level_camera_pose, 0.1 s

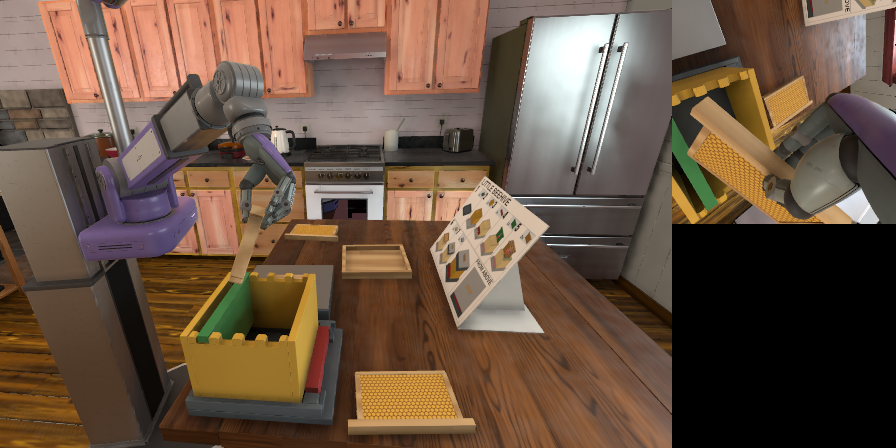R -137 196 527, -33 76 -56, 88 46 10, 13, tips 16 33 122, 20 61 122, 4 61 123, -13 60 119, -28 58 108. Base. Camera 494, -1 37 93, 100 3 0
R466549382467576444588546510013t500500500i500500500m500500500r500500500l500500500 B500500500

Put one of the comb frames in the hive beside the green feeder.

R464549380471585457593536508000t499519493i500492498m501493497r500498499
